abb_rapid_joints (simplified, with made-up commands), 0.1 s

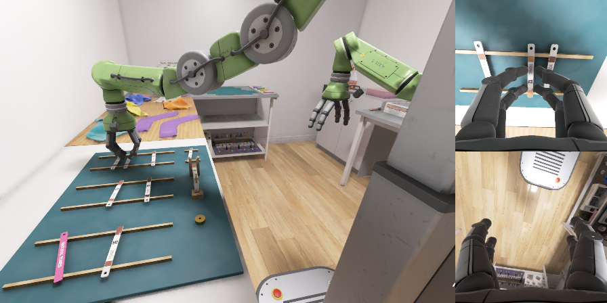R joints -26 -45 71 89 114 155 34, 332 -71 136, 0 0 -100, -28 96 0, 126, tips 18 -74 147, 18 74 147, -18 74 147, -18 -74 147. L joints 58 33 20 39 143 112 -2, 374 664 44, 0 0 -100, -4 100 0, 9, tips 18 12 147, 18 -13 146, -18 -13 147, -18 13 147. Torso joints 756. Base. Camera -317 451 370, 88 -18 -44, -19 -98 2
T_ROB_R: MoveAbsJ [-26.4,-44.5,71.3,88.7,113.8,155.3,33.9], v10, fine, tool0;
T_ROB_R: g_MoveTo 126.1;
T_ROB_R: Set_thumb [18.4,-73.8,146.7];
T_ROB_R: Set_index [18.4,73.7,146.7];
T_ROB_R: Set_middle [-18.4,73.7,146.7];
T_ROB_R: Set_ring [-18.4,-73.7,146.7];
T_ROB_L: MoveAbsJ [57.7,32.5,19.5,39.4,143.4,111.7,-2.0], v10, fine, tool0;
T_ROB_L: g_MoveTo 9.5;
T_ROB_L: Set_thumb [18.4,12.5,146.8];
T_ROB_L: Set_index [18.4,-13.0,146.3];
T_ROB_L: Set_middle [-18.4,-13.0,146.6];
T_ROB_L: Set_ring [-18.4,12.8,146.9];
Set_torso [756.3];
Set_base [0.0,0.0,0.0];

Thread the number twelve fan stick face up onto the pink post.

T_ROB_L: MoveAbsJ [57.7,32.5,19.3,39.4,143.6,111.5,-1.8], v10, fine, tool0;
T_ROB_L: g_MoveTo 9.8;
T_ROB_L: Set_thumb [18.4,12.5,146.5];
T_ROB_L: Set_index [18.4,-12.6,146.4];
T_ROB_L: Set_middle [-18.4,-12.8,146.4];
T_ROB_L: Set_ring [-18.4,13.5,146.8];
Set_base [-0.2,0.0,0.0];
